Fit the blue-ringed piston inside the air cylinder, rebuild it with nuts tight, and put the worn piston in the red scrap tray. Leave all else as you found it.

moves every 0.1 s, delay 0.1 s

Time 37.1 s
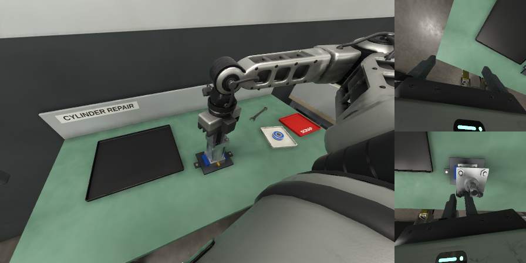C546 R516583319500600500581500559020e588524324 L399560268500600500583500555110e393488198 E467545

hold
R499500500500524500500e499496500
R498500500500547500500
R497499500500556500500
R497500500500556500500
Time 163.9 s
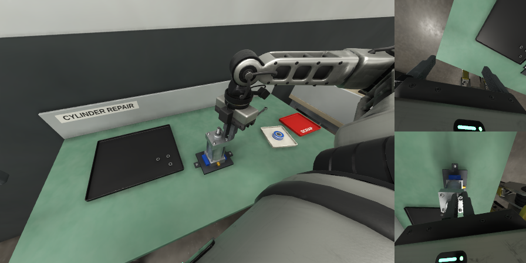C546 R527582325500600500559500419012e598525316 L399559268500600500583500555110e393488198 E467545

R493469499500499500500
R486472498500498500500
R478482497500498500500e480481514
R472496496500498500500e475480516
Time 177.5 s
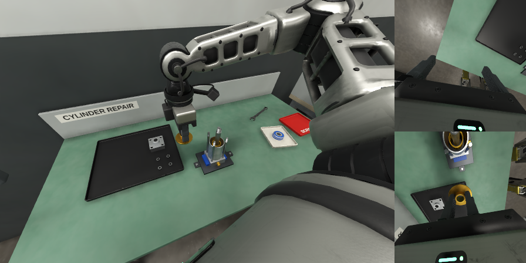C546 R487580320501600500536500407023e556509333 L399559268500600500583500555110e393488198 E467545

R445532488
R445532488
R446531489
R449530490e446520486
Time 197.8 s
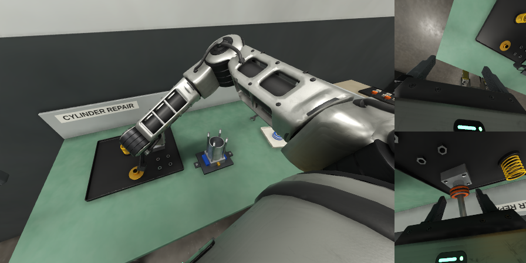C546 R454604343486571569402500480070e517525330 L399559268500600500583500555110e393488198 E467545

R498508513
R499504507
hold
hold
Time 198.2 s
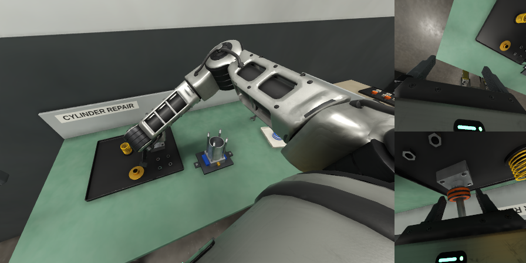C546 R454606348486571569402500480070e518528331 L399559268500600500583500555110e393488198 E467545

R500500500500500500460
R500500500500500500460
R500500500500500500460
R500500499500500500490
R500500500500500500490
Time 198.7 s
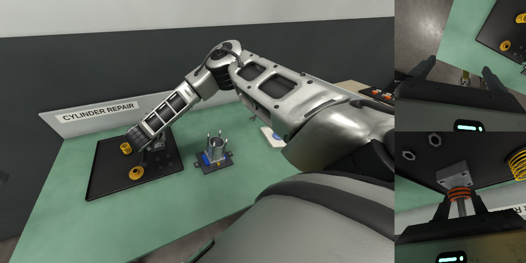C546 R454606348486571569402500480047e518528331 L399559268500600500583500555110e393488198 E467545

R500500500500500500490
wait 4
R500487500e499490499
R500474500
R500466500
R500465499
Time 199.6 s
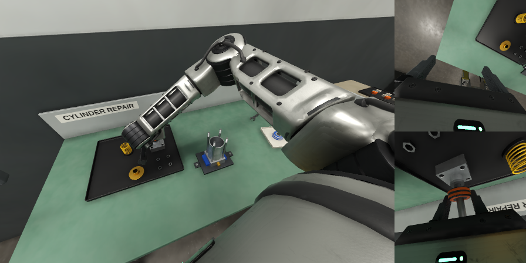C546 R454601348486571569402500480047e519524331 L399560268500600500583500555110e393488198 E467545

R500465500
R500466500
R500465500e507478497
R500465500e506478496
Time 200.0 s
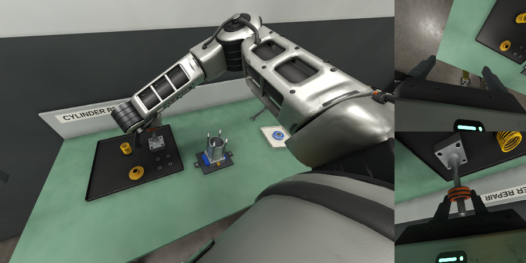C546 R454586348486571569402500480047e523516331 L399560268500600500583500555110e393488198 E467545

R499465500e506480496
R500466500
R504468501
R509472503
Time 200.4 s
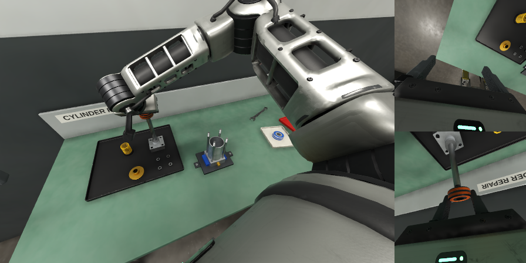C546 R454573348486571569402500480047e526507330 L399559268500600500583500555110e393488198 E467545

R519484507500501500500
R530497512
R543507517500501500500
R551512519500502500500e549505505
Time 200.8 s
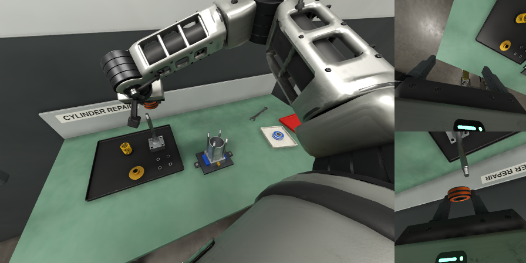C546 R460564350487571569402500481047e536504331 L399560268500600500583500555110e393488198 E467545

R556514520e553507501
R557514521500502499500e557511498
R558515521500502499500e559518494
R558515520500502500500e561527489
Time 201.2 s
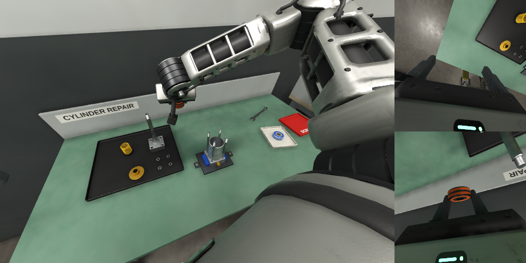C546 R485570360488571570401500483047e559507332 L399560268500600500583500555110e393488198 E467545

R558515519500502500500
R559514518500502500500e560533476
R559514517500502500500
R560515516500502500500
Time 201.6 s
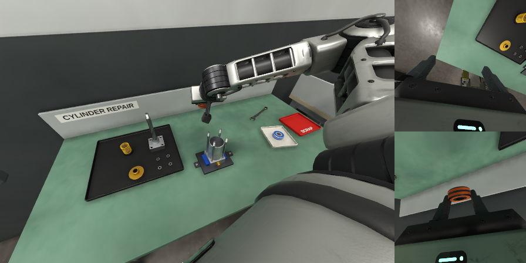C546 R506575367490571570401500485047e585519325 L399559268500600500583500555110e393488198 E467545

R560515514500502500500
R561514513501502500500
R561514511501502500500
R561514510500502500500
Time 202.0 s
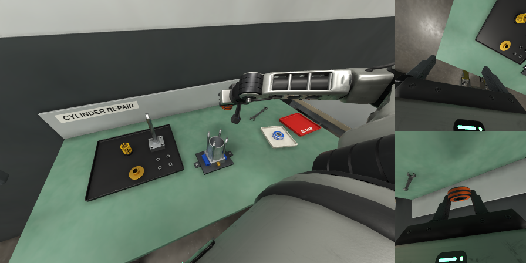C546 R536582375492571570401500488047e605532308 L399559268500600500583500555110e393488198 E467545

R561514509500502500500
R561514508500502499500
R562514508500502499500
R561514508500502500500
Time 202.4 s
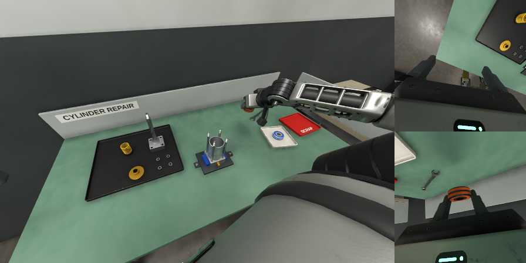C546 R559588379493571570400500491047e615539290 L399559268500600500583500555110e393488198 E467545

R561514507e506503477
R561514508500502500500e504503483
R561514508
R561515507500502499500
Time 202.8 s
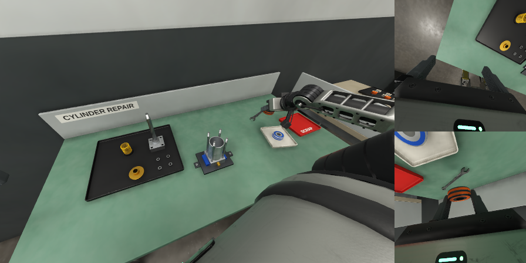C546 R589595383495571570400500493047e618540280 L399559268500600500583500555110e393488198 E467545

R561514507
R561514508501502500500e499500506
R560513508e497510509
R557513508500502500500e495517513
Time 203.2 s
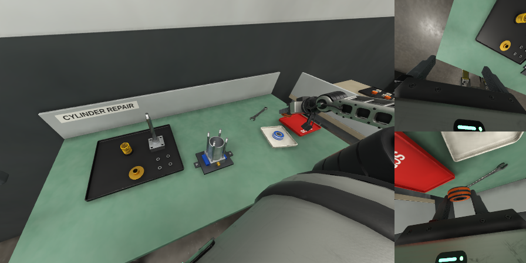C546 R615601387497571571400500496047e619538280 L399559268500600500583500555110e393488198 E467545

R547513507
R537516505500501499500
R523519503
R512522501
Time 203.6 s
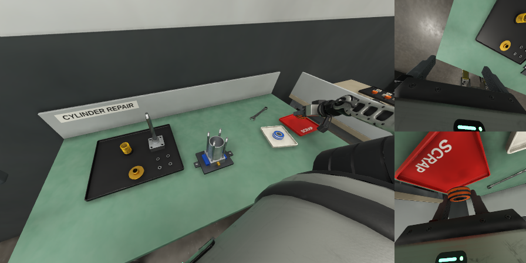C546 R636607390498571571400500498047e616545285 L399559268500600500583500555110e393488198 E467545

R504521500e493517507
R501516500e492523502
R499510500e494519500
R499504499500500500514
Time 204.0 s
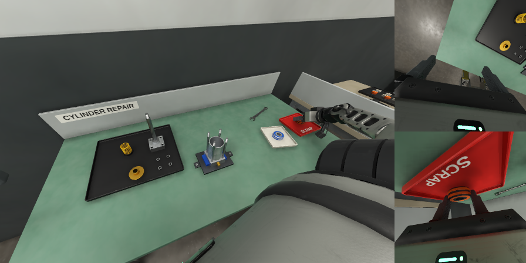C546 R639616390499570571400500498047e613553288 L399559268500600500583500555110e393488198 E467545

hold
hold
hold
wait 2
R500487500
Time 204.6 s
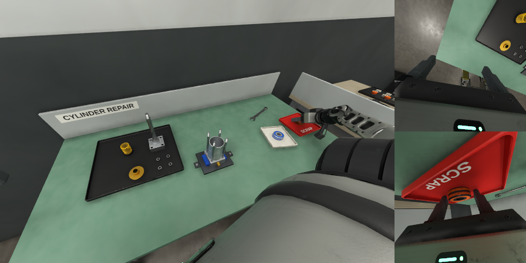C546 R639617390499570571400500498061e612555288 L399560268500600500583500555110e393488198 E467545

R499473500500499500500
R494468497500496500500
R487473493500491500510
R473485485500481500500
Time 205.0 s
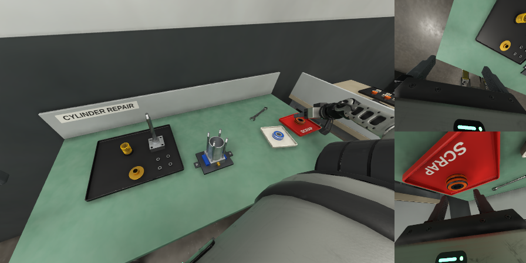C546 R638609390498570571400500497061e615550285 L399559268500600500583500555110e393488198 E467545

R460497477500471500500e501515480
R451503471500464500500e499518483
R446504468500460501500e498513489
R445505467500460501500e498509494
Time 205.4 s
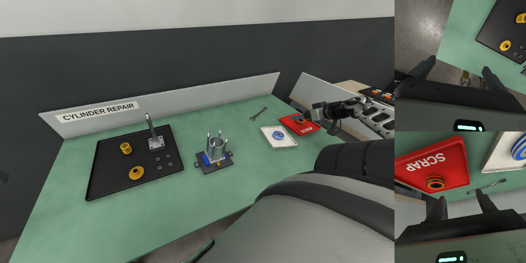C546 R623604380471571564409501459071e616554277 L399559268500600500583500555110e393488198 E467545

R449504468500463501500e498507497
R459504473500469500500
R470503480500477500500
R483502489500487501500
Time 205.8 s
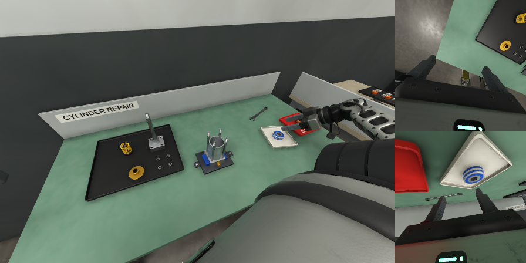C546 R602606367443571541442501419071e615556275 L399559268500600500583500555110e393488198 E467545

R494501496
hold
hold
hold
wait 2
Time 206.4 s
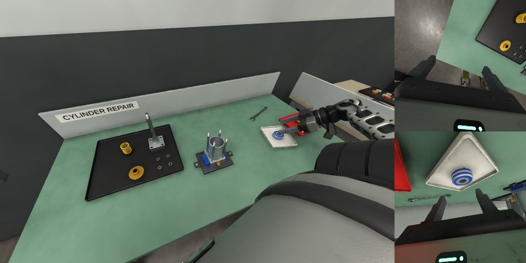C546 R598606364438571534452500412071e615556276 L399559268500600500583500555110e393488198 E467545

R496508496
R493515492
R495518493
R498517497
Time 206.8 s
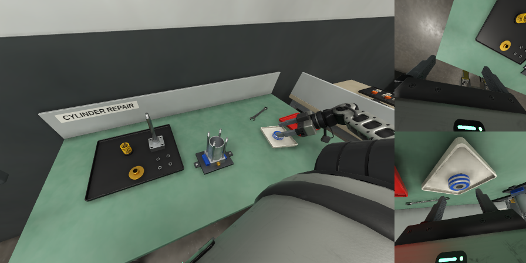C546 R596610362438571534452500413071e615557274 L399559268500600500583500555110e393488198 E467545

R499515499
R500512499
R500506500
hold
